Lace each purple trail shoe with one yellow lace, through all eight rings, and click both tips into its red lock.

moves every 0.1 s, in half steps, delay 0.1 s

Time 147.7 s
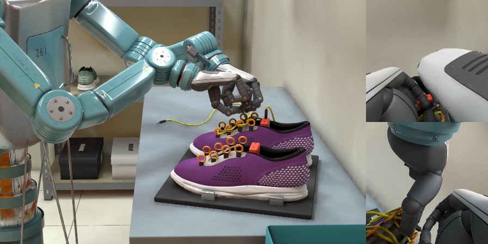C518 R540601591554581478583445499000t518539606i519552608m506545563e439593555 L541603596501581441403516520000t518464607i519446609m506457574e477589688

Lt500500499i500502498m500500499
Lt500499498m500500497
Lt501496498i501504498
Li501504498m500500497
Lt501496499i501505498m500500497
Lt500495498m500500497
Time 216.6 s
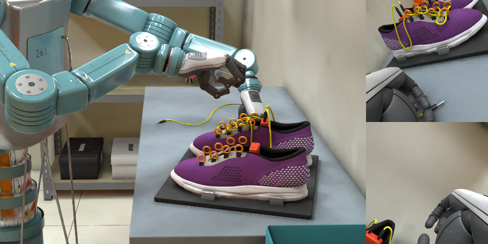C518 R533585577560579512579443479004t517533607i518561608m507543574e434576525 L549637644481598492459500591000t518464605i519446607m507456572e487573699

L500484500i501504499m500500497
L500482500t501496499m500500497
L500486500t501495498i501505497m500500497
Lt501494498i501506497m500500497
Lt500496499i500504498m500500497
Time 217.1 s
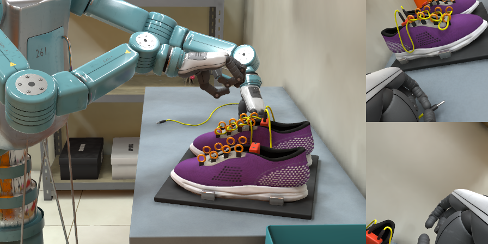C518 R533585577561579512579442479004t517533607i518561608m507543574e434576525 L549634644481598492459500591000t518464606i519447608m507456567e488572701

Lt500497499i500503498
hold
Rt500499500i500502500 L500496500t500496498i501505497
L498490499500498502500m500499499
L496482499500492502500t500495498
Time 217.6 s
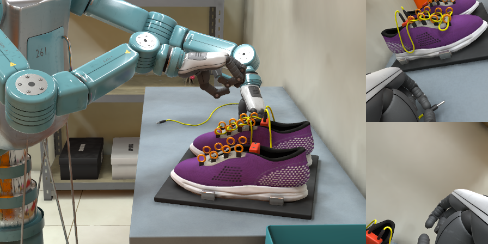C518 R533585577561579512579442479005t517532607i518562608m507543574e434576525 L549633644481598492459500591000t518464606i519447608m507456565e488572701

L489472499502484501500m500499499
L481462499503476503500
L475458498503468505500i501506497
L472458497504466507500t501494497i502507496
L472458495504464507500t501492496i502508495e495474545
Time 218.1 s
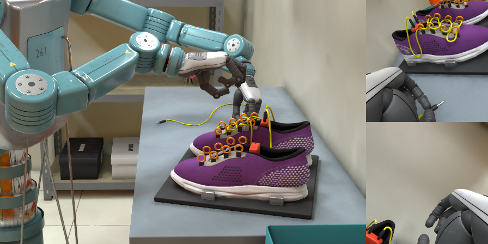C518 R533585577561579512579442479006t517532607i518563608m507543574e434576525 L544624644480598490442496581000t518463606i519447608m507455563e486569714

L472458495504464507500t501491495i502509494m500500499
L472458495503464505500t501490495
L472458495506464507500t501489494i501511493
L472458497506464507500
L472460495504464507500
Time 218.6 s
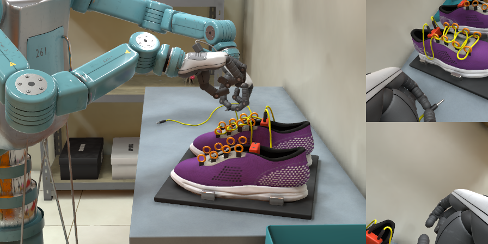C518 R533585577561579512579442479006t517532607i518563608m507543574e434576525 L537613642479597488420490559000t518463606i519447608m507455563e485563722

L474462496503464505500
L474462496503466505500
L476466496503468505500
L481472497503472505500
R498500500 L485480498503482503500t501493497i501508495
